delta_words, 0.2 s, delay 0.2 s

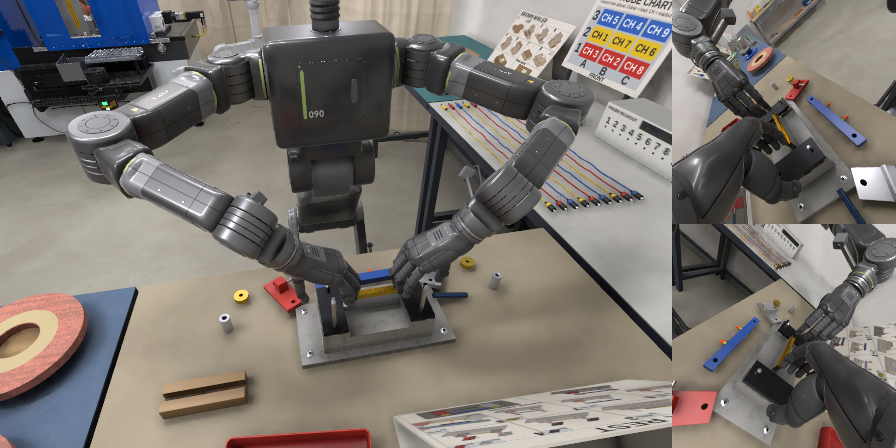R -36 517 438, 1 100 2, 97 -1 24, 57, tips 15 11 125, 21 85 126, 4 82 125, -13 83 122, -27 84 109. L 142 517 469, -1 100 3, 100 1 9, 57, tips 15 -11 124, 20 -83 126, 4 -83 125, -13 -82 122, -28 -85 109. Base. Camera 638, -2 63 78, 100 3 0

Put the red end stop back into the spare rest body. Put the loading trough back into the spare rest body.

R left 72 up 10 away 67 tipnear 7 ccw 20 tipright 3 close 1t500499500i500498500m500500500r500501500l500500500 L right 45 up 10 away 89 tipnear 8 cw 19 close 1t500500500i501501500m500501500r500499500
